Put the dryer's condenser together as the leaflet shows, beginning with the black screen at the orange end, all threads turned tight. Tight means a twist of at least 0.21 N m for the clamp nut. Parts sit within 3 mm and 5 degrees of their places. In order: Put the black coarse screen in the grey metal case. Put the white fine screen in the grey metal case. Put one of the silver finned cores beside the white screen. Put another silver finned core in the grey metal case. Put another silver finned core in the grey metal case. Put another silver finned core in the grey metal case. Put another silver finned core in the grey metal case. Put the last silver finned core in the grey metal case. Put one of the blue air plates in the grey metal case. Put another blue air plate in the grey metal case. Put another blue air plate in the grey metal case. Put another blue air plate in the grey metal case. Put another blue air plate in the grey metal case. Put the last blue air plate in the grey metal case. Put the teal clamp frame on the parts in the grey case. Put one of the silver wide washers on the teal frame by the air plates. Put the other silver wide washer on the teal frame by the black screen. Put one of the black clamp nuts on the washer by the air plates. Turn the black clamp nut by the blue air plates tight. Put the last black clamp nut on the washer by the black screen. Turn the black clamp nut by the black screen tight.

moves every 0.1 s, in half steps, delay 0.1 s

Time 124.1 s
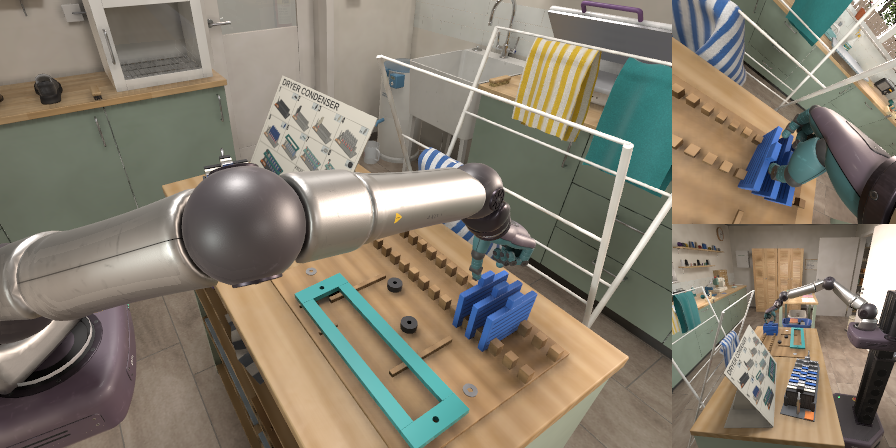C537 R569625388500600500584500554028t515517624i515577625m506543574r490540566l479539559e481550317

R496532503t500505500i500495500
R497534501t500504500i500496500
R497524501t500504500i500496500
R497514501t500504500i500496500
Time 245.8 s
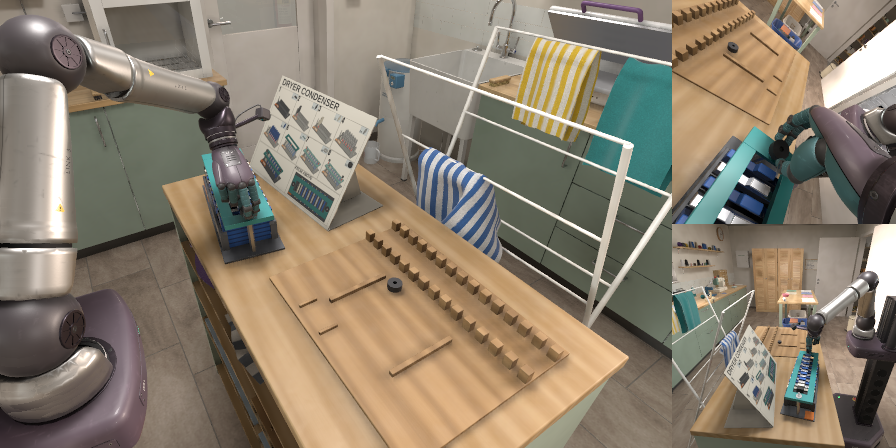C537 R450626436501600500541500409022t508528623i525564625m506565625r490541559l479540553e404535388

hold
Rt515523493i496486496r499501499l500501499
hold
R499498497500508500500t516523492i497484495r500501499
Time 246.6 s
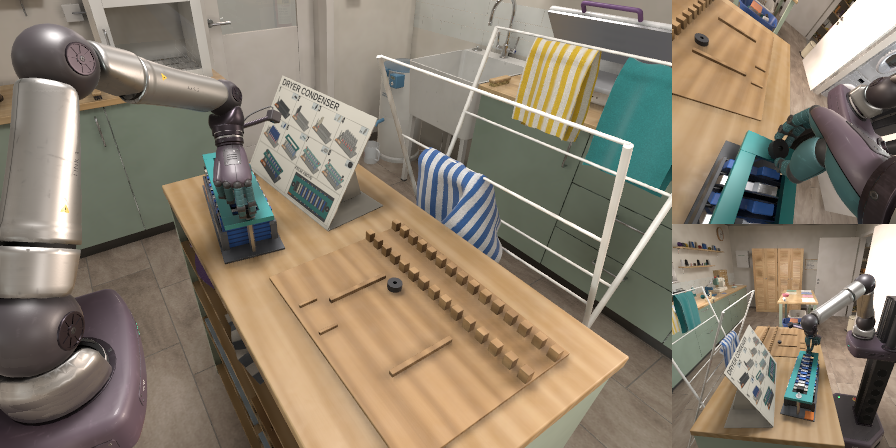C537 R449626436500600499520499402022t510528623i526565626m505564625r490543556l478542551e406538391

hold
hold
hold
hold
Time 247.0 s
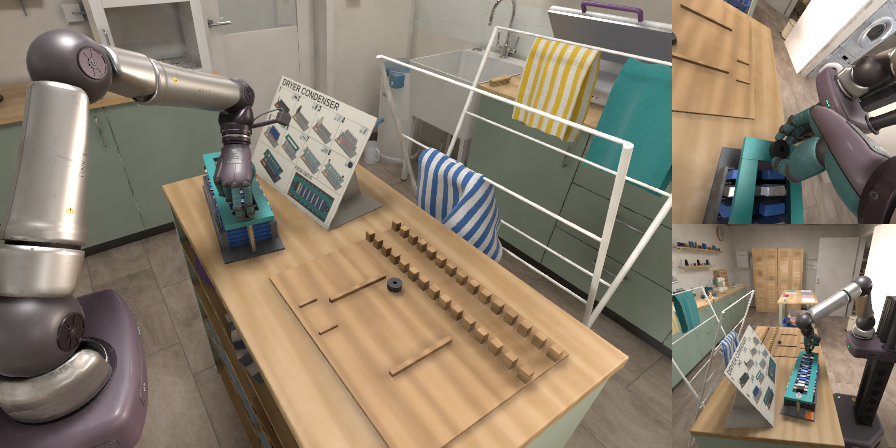C537 R450626437500600500503500400023t515527624i524565626m505565625r490543556l478542551e408540393

Rt506513497i498492498m500494498
R497494496500500500500t501500500i500499500m500499500
R506478494500494500500t500498500i500502500m500502500
R518460489500486500500t500496500i500504500m500504500
R535452483500472500500t500491499i500511499m500510499r500499502l500499501
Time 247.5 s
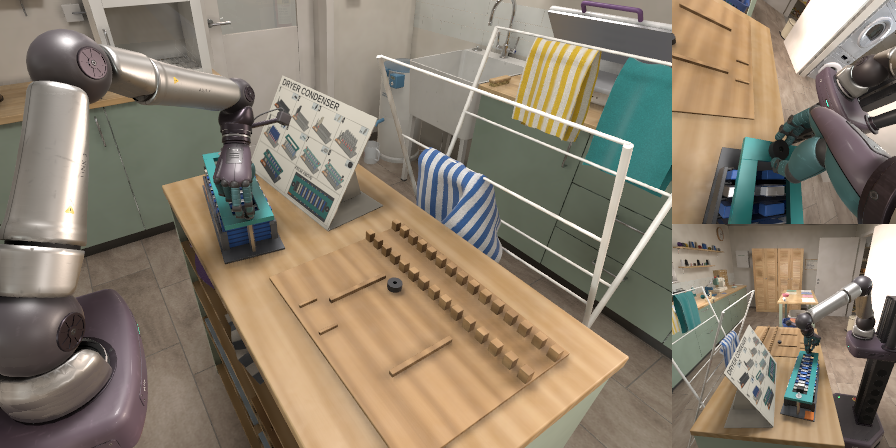C537 R450626436500600500504500400027t515525624i525566626m505567626r490543556l478542551e408540393

R549458477500462500500t500490500i499512500m501511500r500497503l500500503
R559472473500452500500t500493500r500498506l500499504
R561482472500448500500i499503500r500499504
R562490471500446500500t501500500r500500503l501497504
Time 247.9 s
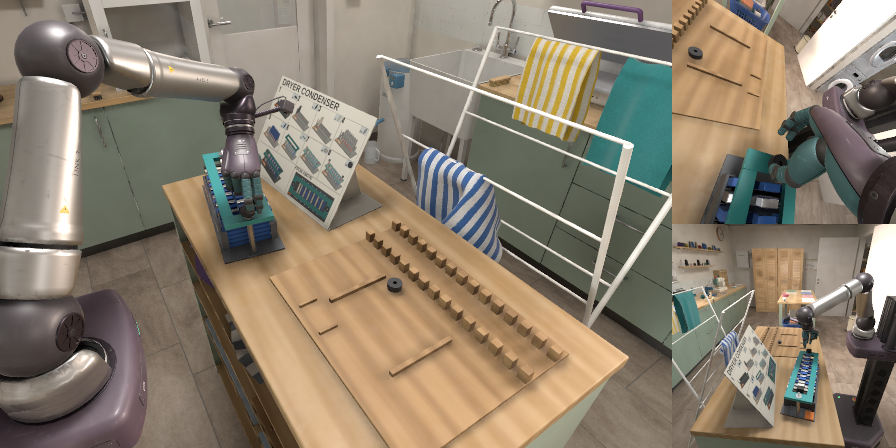C537 R456619434500600500521500402048t514515624i524578626m506578625r490540560l478541554e408536388

R562494471501446498500r500500502l501498503
R562496471501448498500r500500502l501499503
R562498471501448498500r500500502
R564500472498448499500r500500502
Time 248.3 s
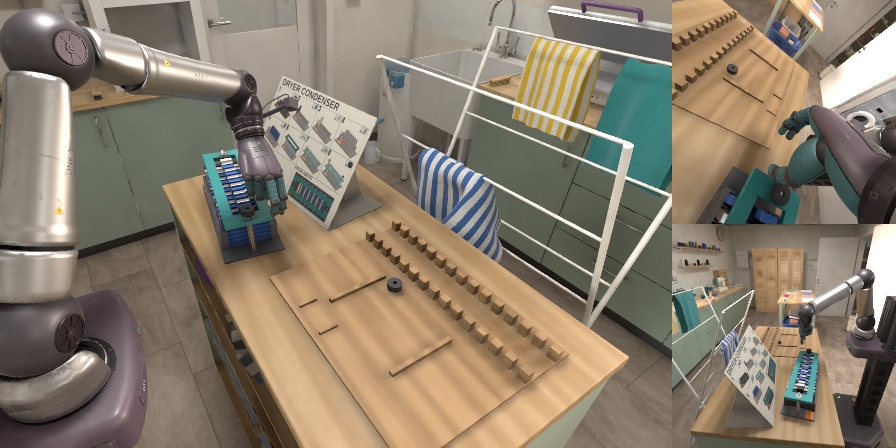C537 R466618430500600500548500412048t515515624i523579626m506579625r490540563l479539558e409532383

R564502472498446499500r500500502l500500501
R563506473500446500500
R562508471501446498500
R562512471501446498500
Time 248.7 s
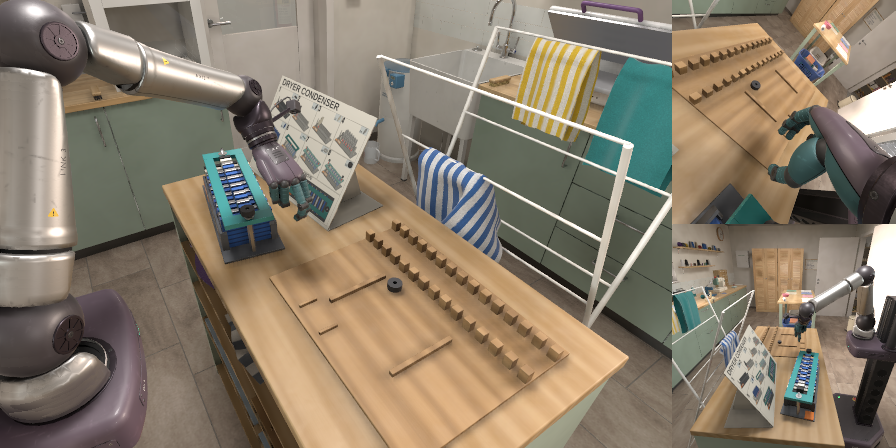C537 R477619426499600500571500430048t515515624i523579626m506579625r490540566l479539559e411529377

R562514471501446498500
R561518472501446498500
R562522471501448498500
R562524471500448500500
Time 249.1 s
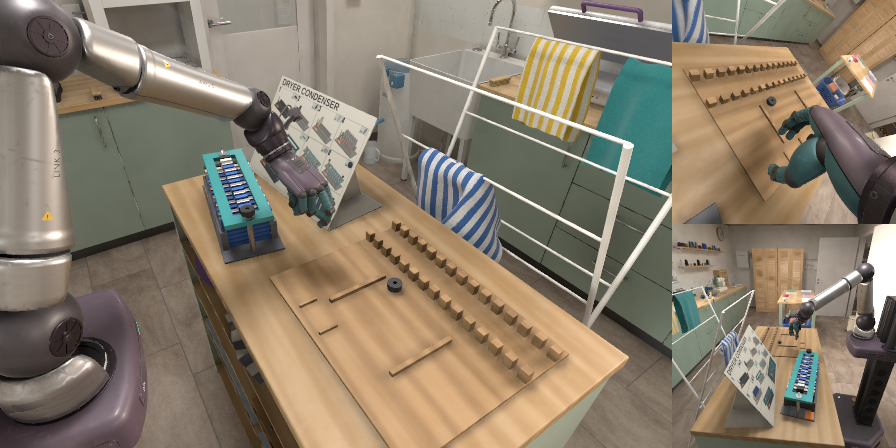C537 R487621422500600500588500453048t515515624i523579626m506579625r490540566l479539560e413526372

R562524471500448500500
R562524471500446500500
R564524472501446498500
R562524471501446498500
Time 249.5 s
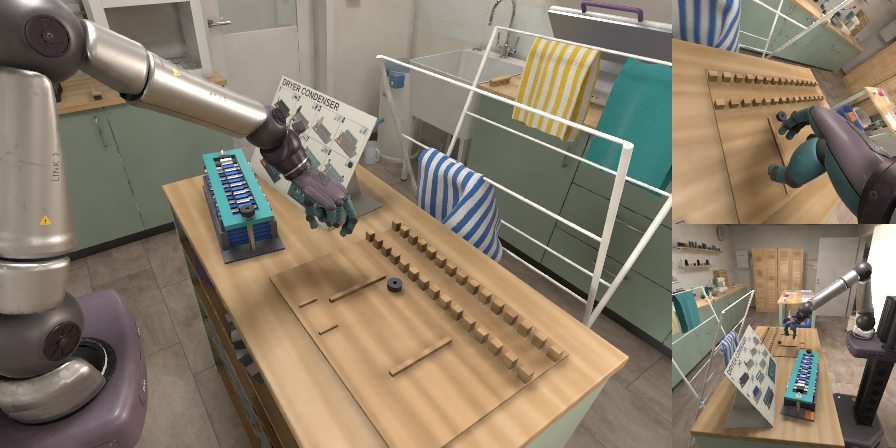C537 R497625418500600499598500480048t515515624i523579626m506579625r490540566l479539560e417525368

R564524472503448499500
R562524471503448499500
R564524472503448499500
R562526471500446500500
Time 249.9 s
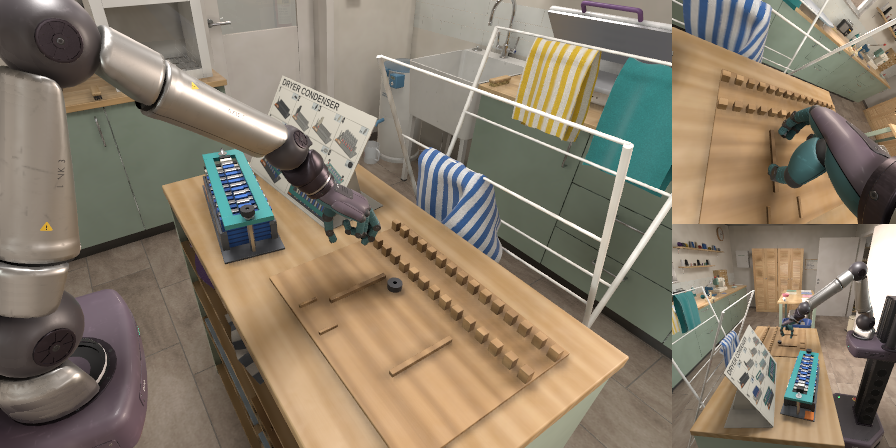C537 R507629414500600500600500509048t515515624i523579626m506579625r490540566l479539560e424525365

R564526472500446500500
R565526470501446498500
R565524470503448499500
R565528470503448499500
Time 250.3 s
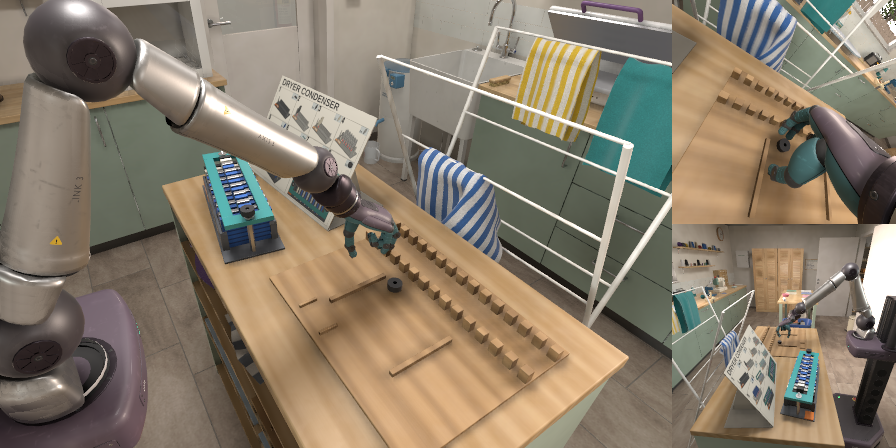C537 R517634410499600499593501538048t515515624i523579626m506579625r490540566l479539560e437526357

R562530471503448499500
R556538474503454499500
R544544479503464499500
R528534486503478499500
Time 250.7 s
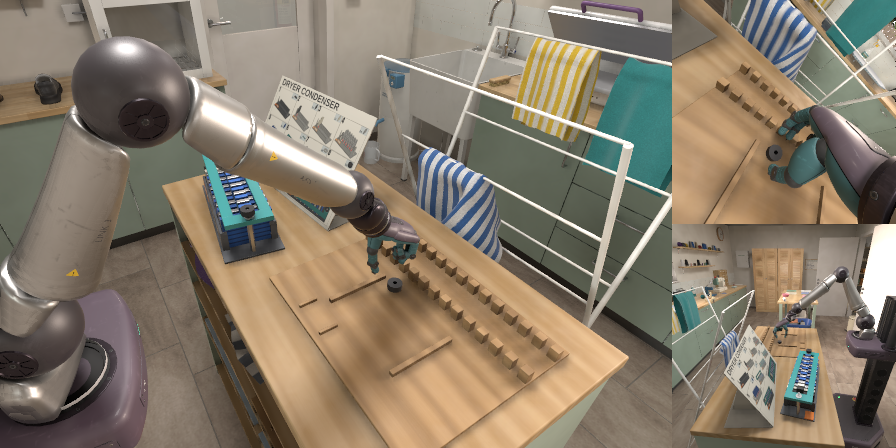C537 R526639406500600499579501561048t515515624i523579626m506579625r490540566l479539560e454533341

hold
hold
hold
hold
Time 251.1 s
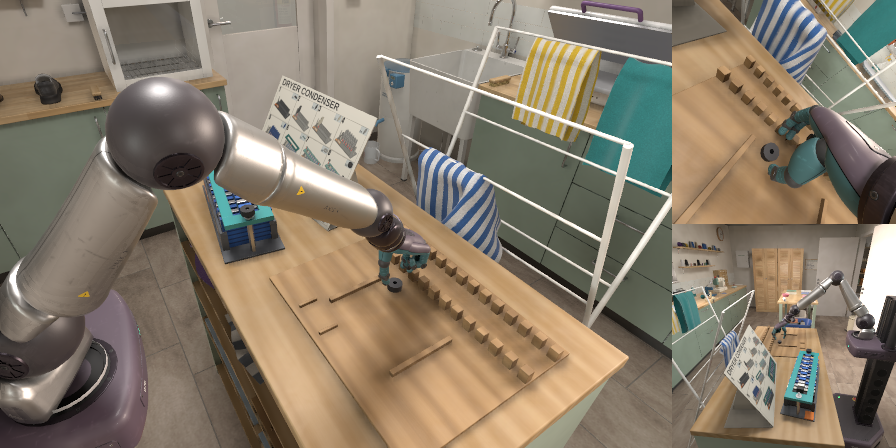C537 R530644405500600500573500569048t515515624i523579626m506579625r490540566l479539560e461538335

hold
R498500499
hold
R497502501
hold
R496502500
hold
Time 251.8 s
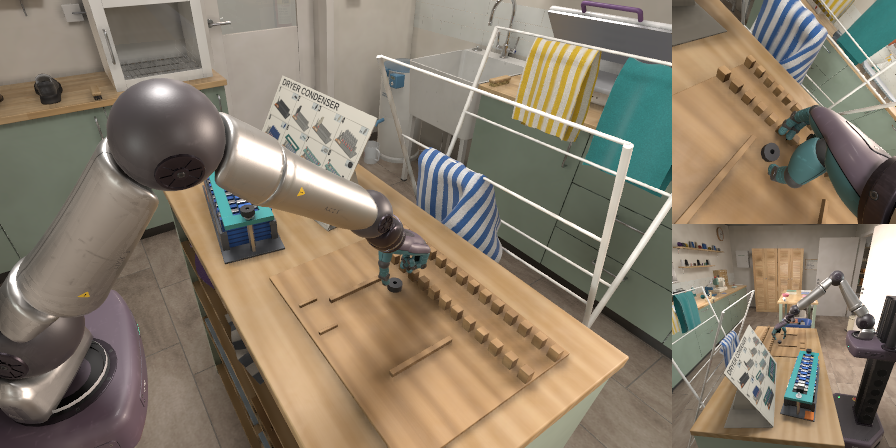C537 R530644405500600500573500569048t515515624i523579626m506579625r490540566l479539560e461538335

hold
R498498499
hold
R498500499t500505500i500495500m500495500
R498514499
R497528501500498500500i500495500m500495500
